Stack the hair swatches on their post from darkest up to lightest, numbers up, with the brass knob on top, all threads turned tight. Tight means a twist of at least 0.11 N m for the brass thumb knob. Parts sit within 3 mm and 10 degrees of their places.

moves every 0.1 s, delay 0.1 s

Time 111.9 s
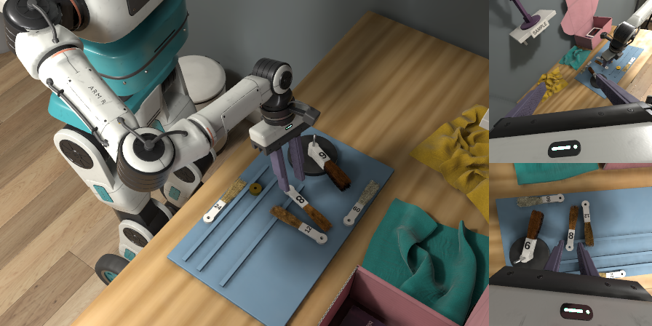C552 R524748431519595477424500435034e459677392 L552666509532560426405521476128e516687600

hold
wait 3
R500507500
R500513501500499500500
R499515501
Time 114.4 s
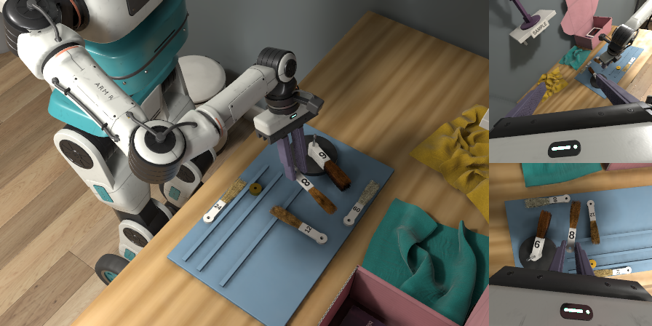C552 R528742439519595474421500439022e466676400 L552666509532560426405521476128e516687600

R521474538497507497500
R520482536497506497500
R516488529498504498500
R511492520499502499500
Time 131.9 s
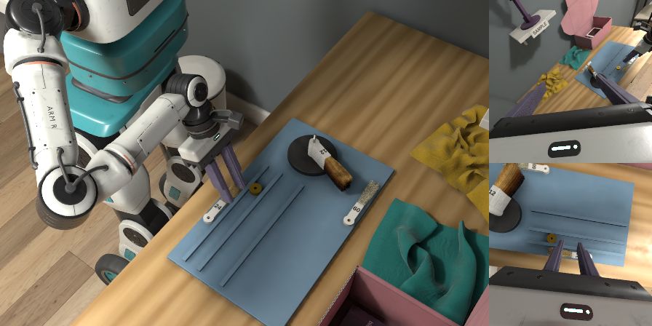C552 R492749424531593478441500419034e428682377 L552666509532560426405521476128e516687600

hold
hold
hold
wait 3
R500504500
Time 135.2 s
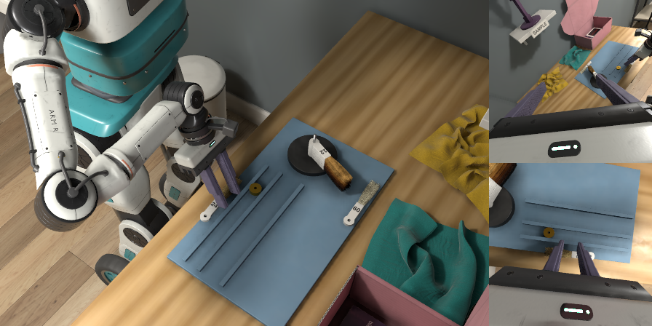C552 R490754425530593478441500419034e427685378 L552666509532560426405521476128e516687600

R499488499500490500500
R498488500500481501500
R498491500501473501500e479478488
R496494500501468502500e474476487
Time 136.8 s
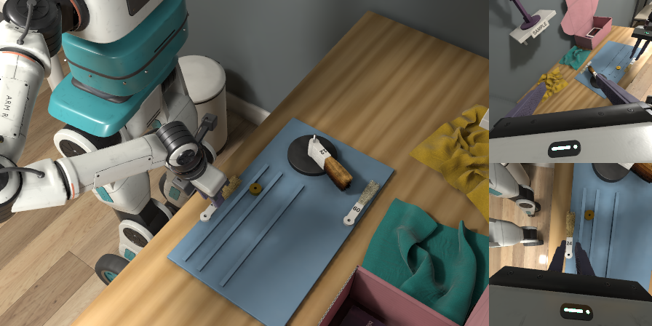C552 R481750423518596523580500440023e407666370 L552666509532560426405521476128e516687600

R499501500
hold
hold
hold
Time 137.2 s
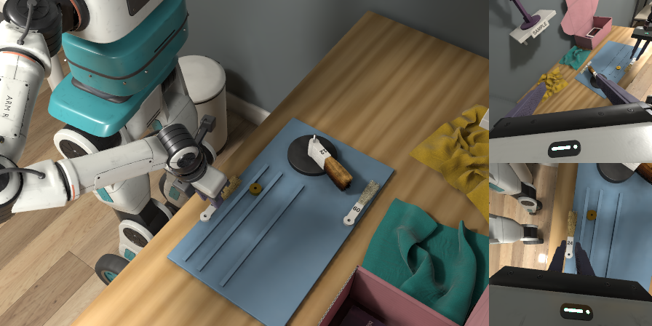C552 R481750422517596524580500441023e407666370 L552666509532560426405521476128e516687600

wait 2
R500505500500497500500
R499509499500496500500
R499511499500497500500
R499510500
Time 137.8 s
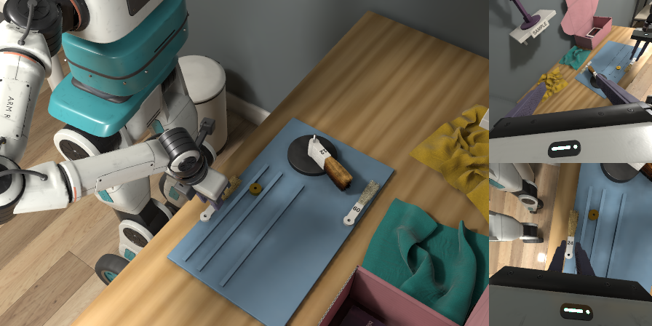C552 R481753422516596524583500444023e407667370 L552666509532560426405521476128e516687600

R500509500e503500500
R500508500
R500507500
R500506500
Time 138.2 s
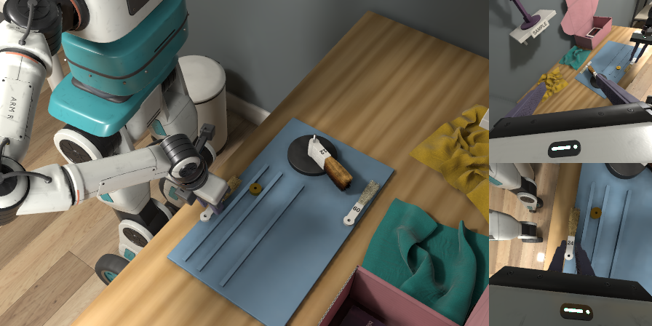C552 R481757422516596524583500444023e408668370 L552666509532560426405521476128e516687600

hold
hold
hold
R500500500500500500477
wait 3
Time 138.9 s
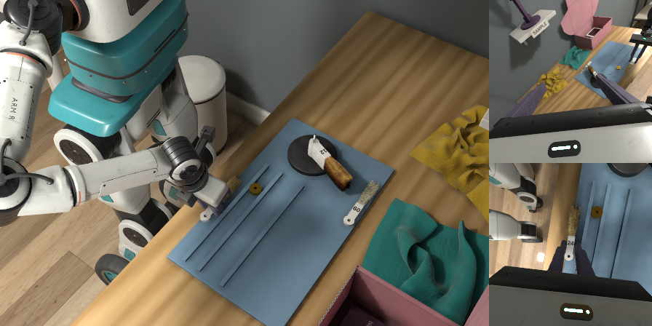C552 R481758422516596524583500444018e409668370 L552666509532560426405521476128e516687600

hold
hold
R502494502500501500500
R507483504500502500500
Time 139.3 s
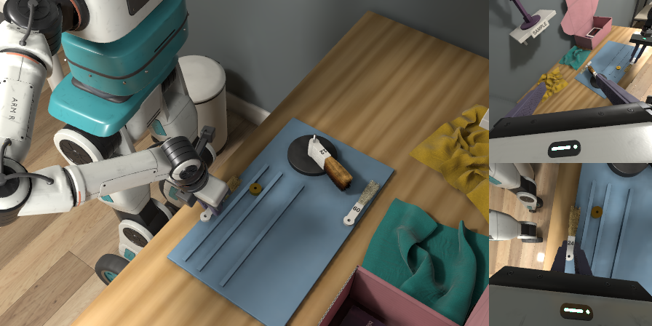C552 R481756423517596524582500443017e409668370 L552666509532560426405521476128e516687600

R517476508500510500500
R528475514500523500500
R535479517500532500500
R537483517500536500500
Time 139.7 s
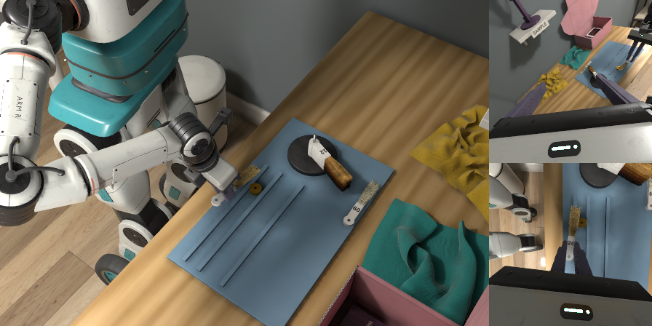C552 R492747428523596518562500422017e418668371 L552666509532560426405521476128e516687600

R537486517500538500500e545504510
R537487517500539500500
R536487517500539500500
R535487517500538499500
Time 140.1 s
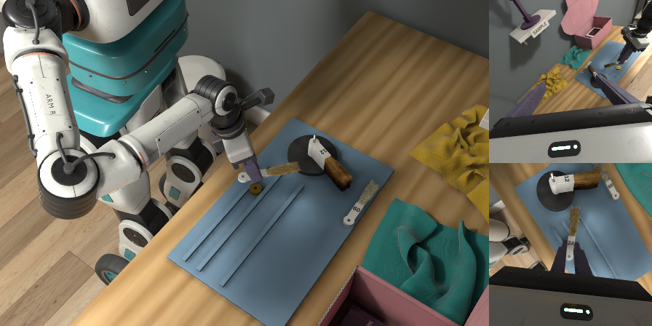C552 R508741435528596503510500401017e439670377 L552666509532560427405521476128e516687600

R535488517500538499500
R535488517500538499500
R535489518500538500500
R535491518500538500500
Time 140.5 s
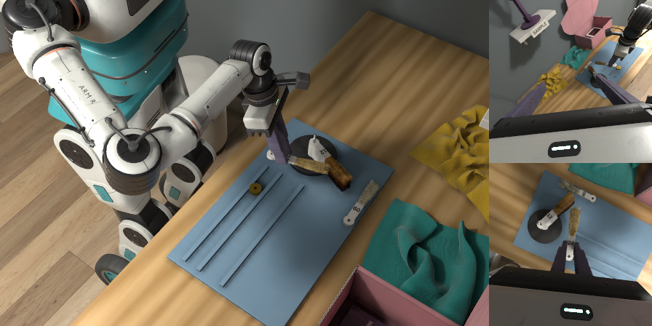C552 R523736443525596487455500411017e460672392 L552666509532560427405521476128e516687600

R534493519500537499500
R534496519500535499500
R530497517500526499500
R523496513500514499500
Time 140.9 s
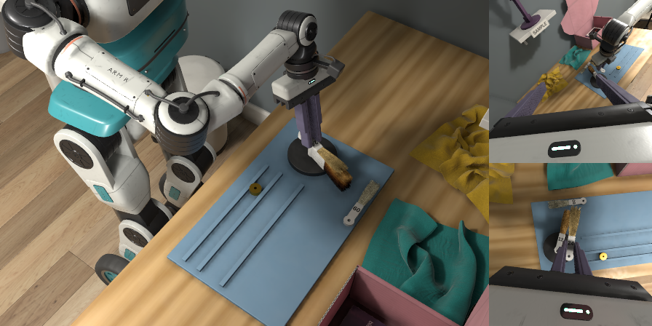C552 R538733450516596476417499444017e475672412 L552666510532560427405521476128e516687600

R514498507500505499500
R506503503500501499500
R502506501
R500507500
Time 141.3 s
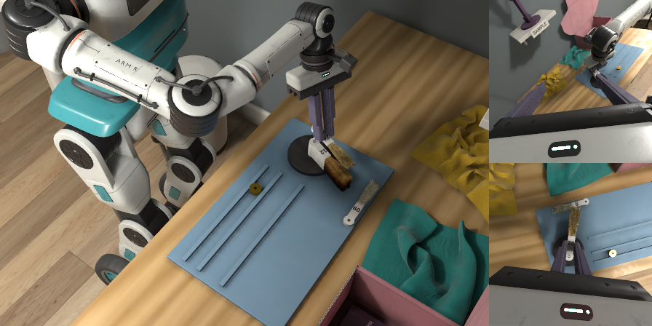C552 R541734452515596475415500448017e477672417 L552666509532560426405521476128e516687600

R500506500
R500504499
R500502500
hold
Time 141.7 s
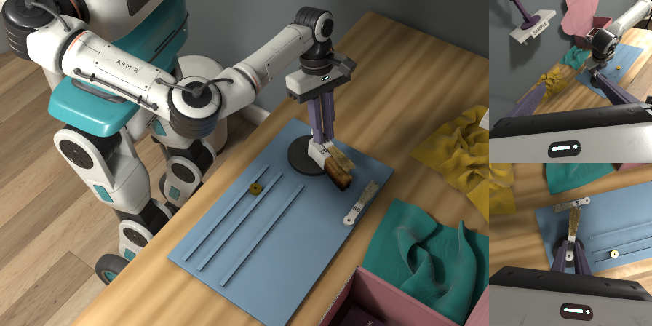C552 R541736452516596475415500447017e477673417 L552666509532560426405521476128e516687600

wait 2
R499501500
R499503500
R499504500
R500503500
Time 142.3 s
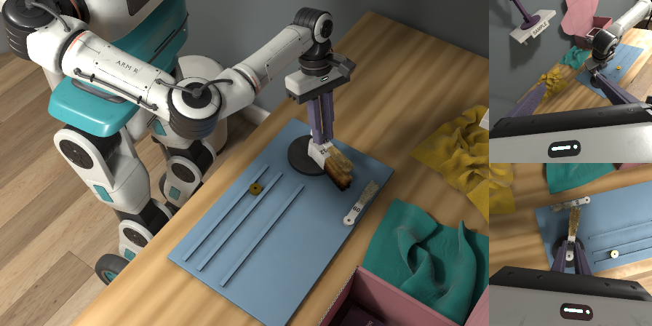C552 R541737453516596475415500447017e477674416 L552666509532560426405521476128e516687600

R500504500
R500505500
hold
hold
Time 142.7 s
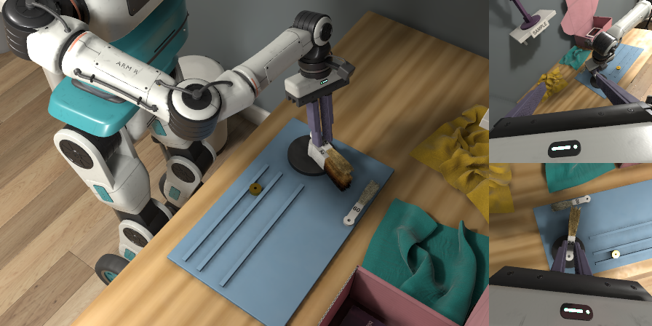C552 R541739452516596475415500447017e477674417 L552666509532560426405521476128e516687600

hold
R500503500
R500507500
R500509501
R500508501
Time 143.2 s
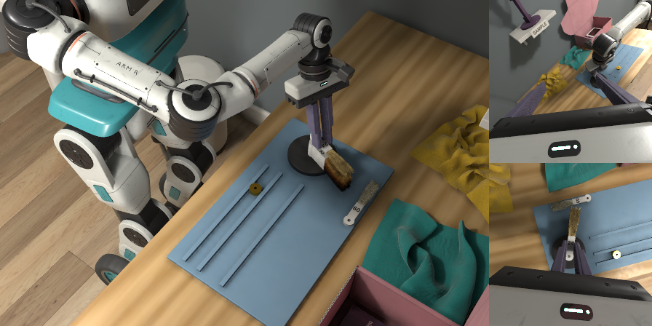C552 R541741452515596475415500447017e477675417 L552666509532560426405521476128e516687600

R500505500
hold
hold
hold
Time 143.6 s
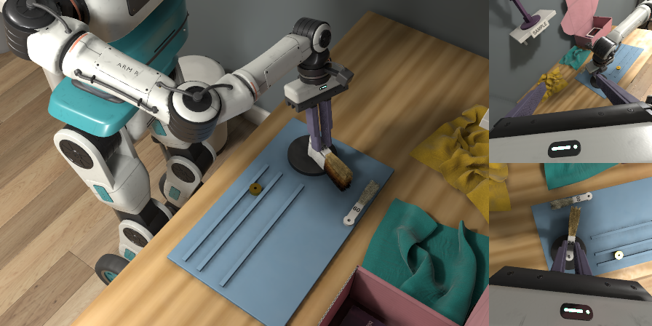C552 R541742453515596475415500447017e476676417 L552666509532560426405521476128e516687600

R501502500
R501505500
R500504500
hold
hold
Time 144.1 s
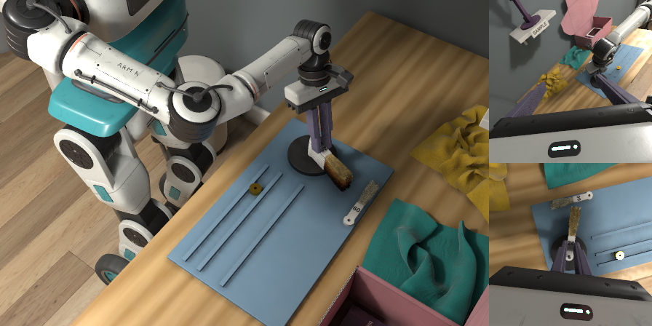C552 R541744453516596475415500447017e476677417 L552666509532560426405521476128e516687600

R500500500500500500517
hold
hold
hold
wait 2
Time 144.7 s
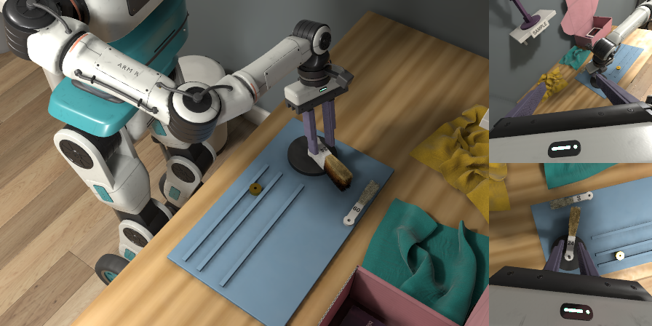C552 R541744453516596475415500447034e476677417 L552666509532560426405521476128e516687600

R502495497500499500500
R505487491500496500500
R509484484499487500500
R513488479499474499500
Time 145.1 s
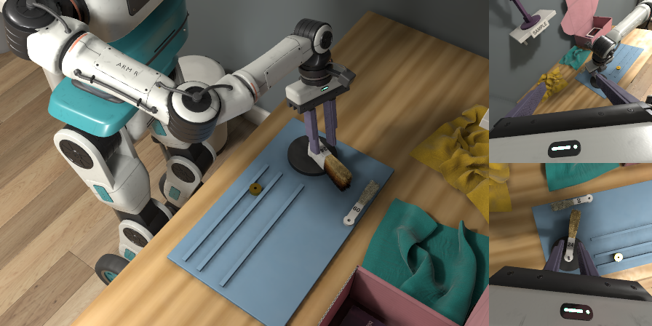C552 R543739449518596476420500440034e476674414 L552666509532560426405521476128e516687600

R514493477499466499500
R514497476499463499500
R515499477499463498500
R514501478500463498500
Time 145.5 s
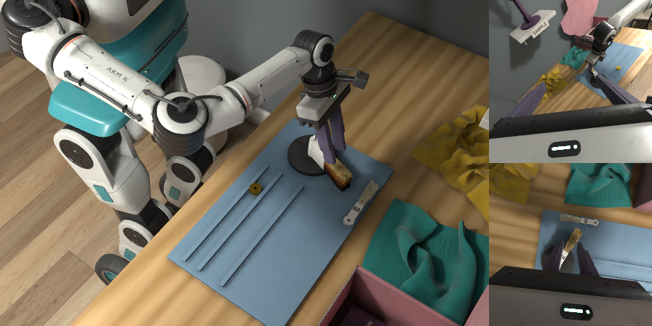C552 R550737439530595488462500408034e469671402 L552666509532560426405521476128e516687600

R513502477500462498500
R511503477500462498500
R509505477500462498500
R507507477500462498500
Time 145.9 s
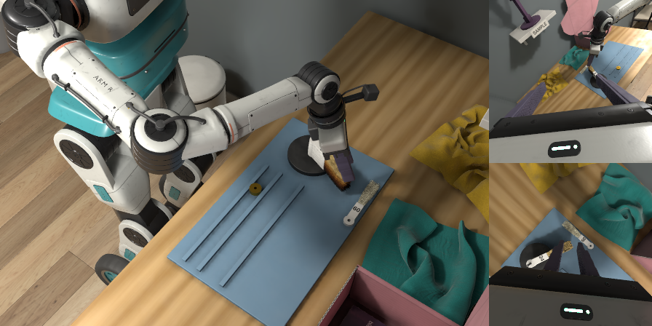C552 R554739429534594506517501402034e463671394 L552666509532560426405521476128e516687600

R505510478500462498500
R502513479500462498500
R499515480501464499500
R499516482501468499500
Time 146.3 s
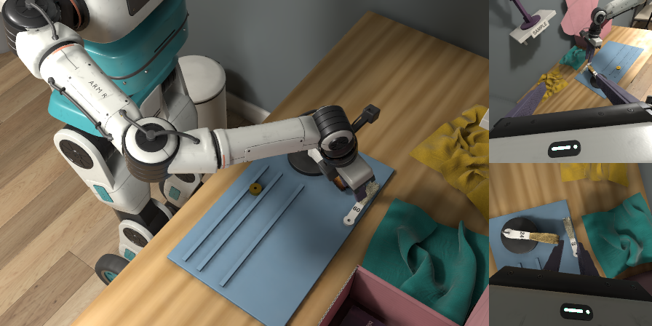C552 R555743420528593523562500421034e463674395 L552666509532560426405521476128e516687600

R499516487500477499500
R499514492499488499500
R500509496499495499500
hold
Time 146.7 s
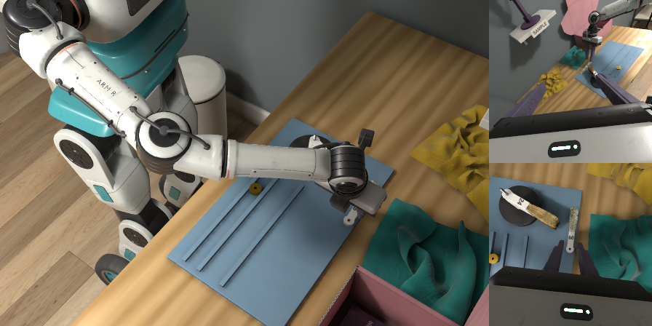C552 R555749415522593531581500442034e466676400 L552666509532560426405521476128e516687600

R500501500500500500500
hold
hold
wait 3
R500506500
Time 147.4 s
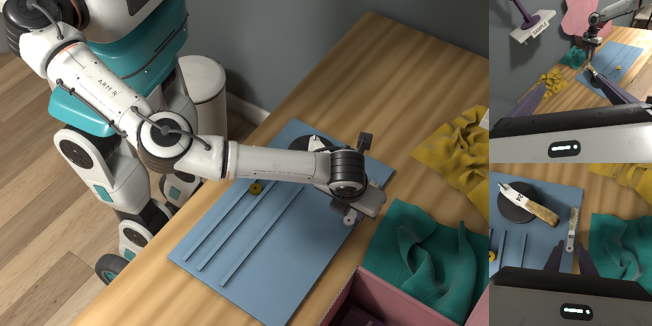C552 R555750415522593531582500442034e466676400 L552666509532560426405521476128e516687600

R500513500
R499516500
R500513500
R500509500
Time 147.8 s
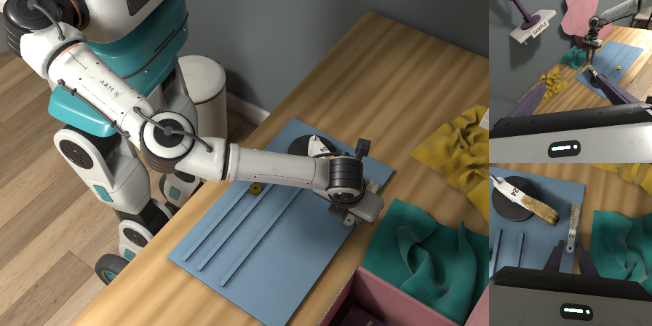C552 R555756415522593531582500442034e467678402 L552666509532560426405521476128e516687600

R500506500
hold
R500501500
hold
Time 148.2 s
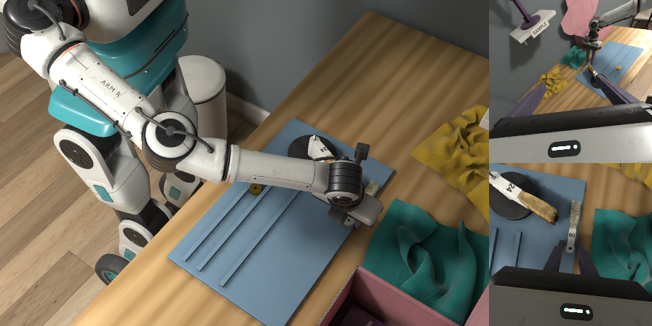C552 R555757415522593531582500442034e467679403 L552666509532560426405521476128e516687600

hold
R500500500500500500466
hold
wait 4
R500494501500501500500
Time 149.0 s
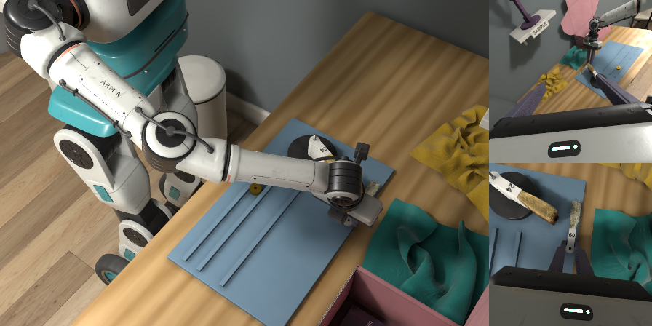C552 R555757415522593531582500442022e467679403 L552666509532560426405521476128e516687600

R499483504500503500500
R498475509500511500500
R496473514500522500500
R495474517500531500500
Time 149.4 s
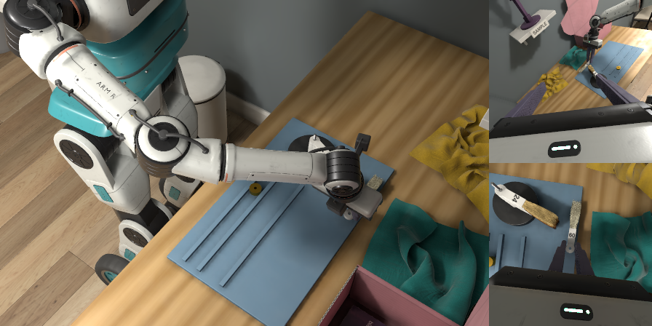C552 R554750418525593527574500433022e462676395 L552666509532560426405521476128e516687600

R494477520501535500500
R493480522501536500500
R492482523501537501500
R492484523501538501500
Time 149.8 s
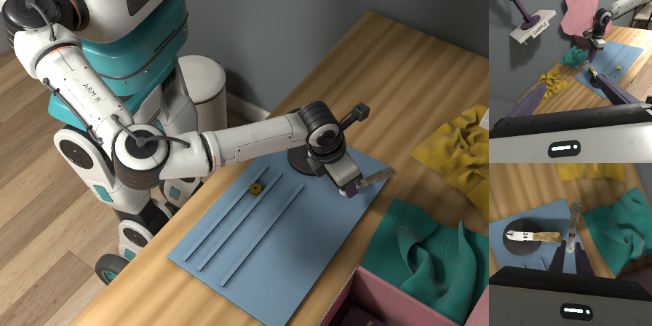C552 R552740427536593511531499405022e459671390 L552666509532560426405521476128e516687600

R490487524501537500500
R490489525500537500500
R489492526500538501500
R488495527500538500500
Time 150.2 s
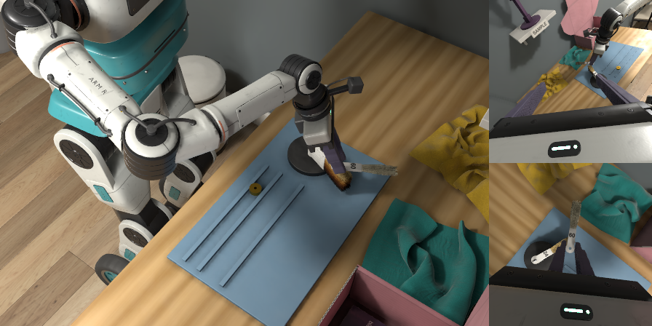C552 R547734437537593491476500403022e466670397 L552666509532560426405521476128e516687600

R487497527500537500500
R487499527501536500500
R487500527501534500500
R488499525500528500500
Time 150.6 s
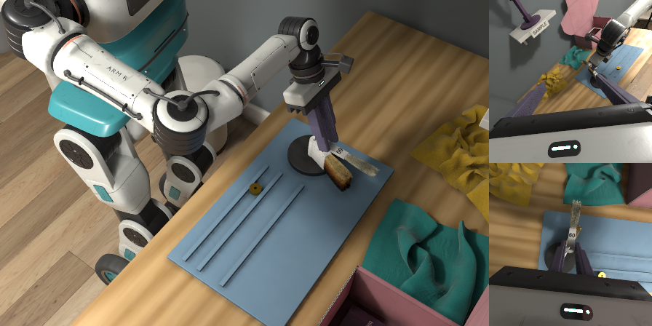C552 R542733449527593474429500430022e475672412 L552666509532560426405521476128e516687600

R491496521499517500500
R494498514500507500500
R497503506
R500506502
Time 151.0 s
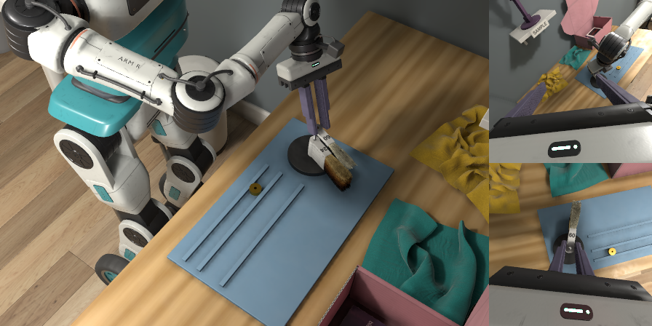C552 R538733457520593468415500447022e478673419 L552666510532560426405521476128e516687600

R501507501
R500506500500501500500
R500504499
R500502500500500500500
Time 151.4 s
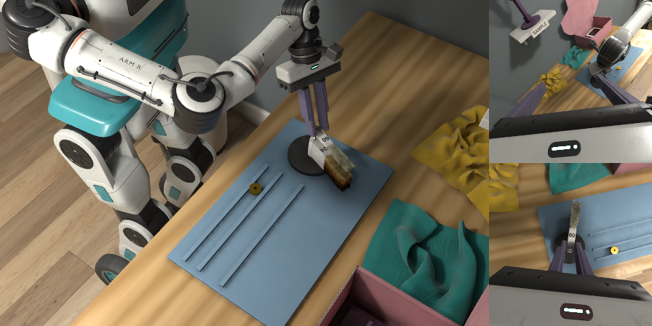C552 R539735457520593468415500448022e478674420 L552666509532560426405521476128e516687600

R500501500
hold
hold
R500501500
R500502499
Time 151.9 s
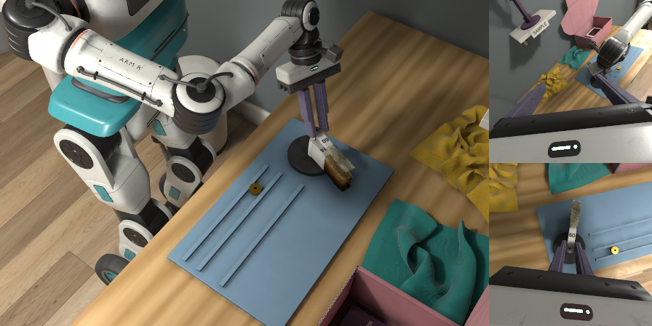C552 R539736457520593468415500448022e478674420 L552666509532560426405521476128e516687600

R500504499
R500504500
R500504500
R500504500
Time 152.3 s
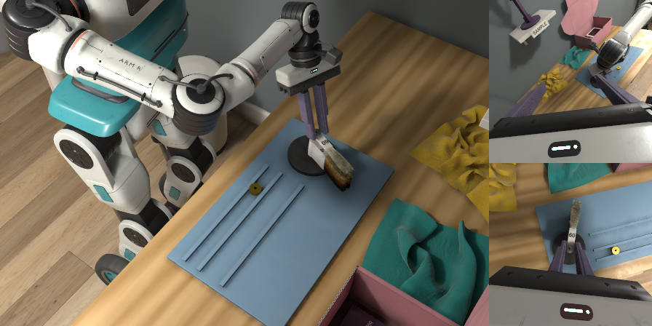C552 R539737457520593468415500448022e478675420 L552666509532560426405521476128e516687600

R500503500
hold
hold
R499505501
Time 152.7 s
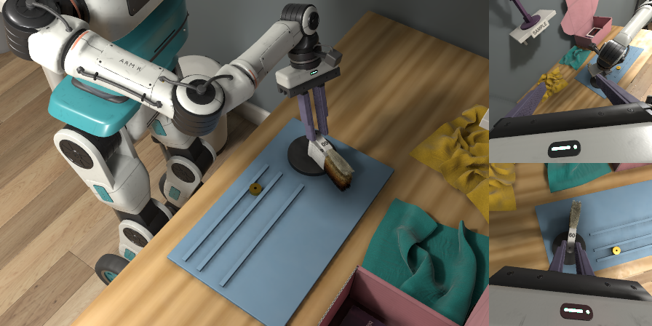C552 R539738457520593468415500448022e478675420 L552666509532560426405521476128e516687600

R499510501
R500509500
R500504500
R500502500
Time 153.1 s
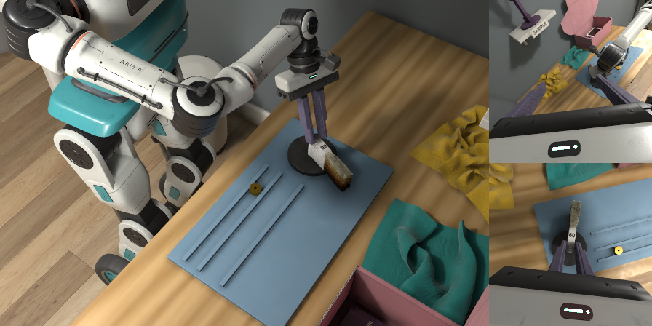C552 R538741457520593468415500448022e478677420 L552666509532560426405521476128e516687600

hold
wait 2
R500499500500500500513
hold
hold
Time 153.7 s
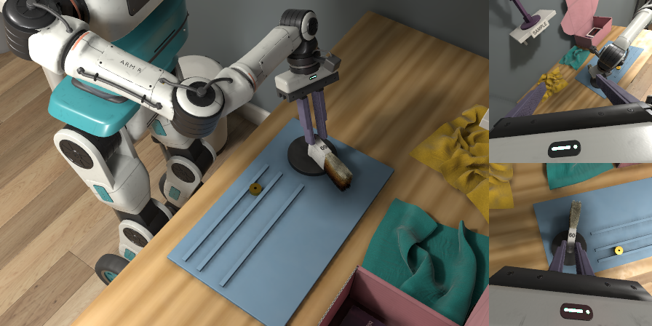C552 R538741457520593468415500448028e478677420 L552666509532560426405521476128e516687600

hold
hold
hold
R500494500
R499483500
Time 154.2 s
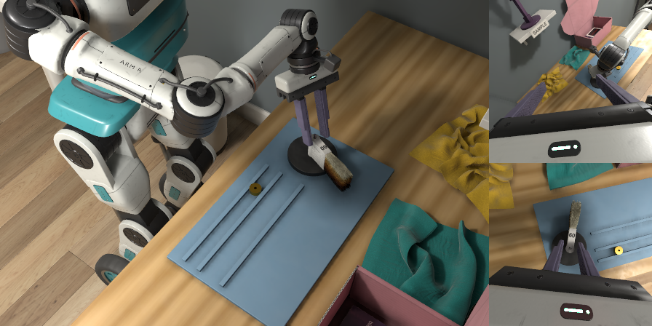C552 R538741457520593468415500448035e478676420 L552666509532560426405521476128e516687600

R491479494502497502500
R477485484506492505500
R466498475510489507500
R459512471511487509500
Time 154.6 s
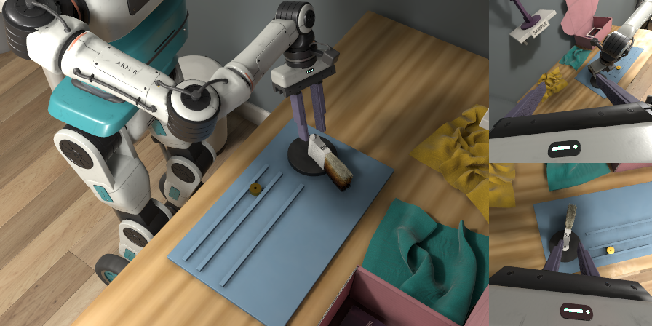C552 R532734453518595475419500441035e472675407 L552666510532560426405521476128e516687600

R456521470511485510500
R455523470511484511500
R458522473509486511500
R465522477507489509500
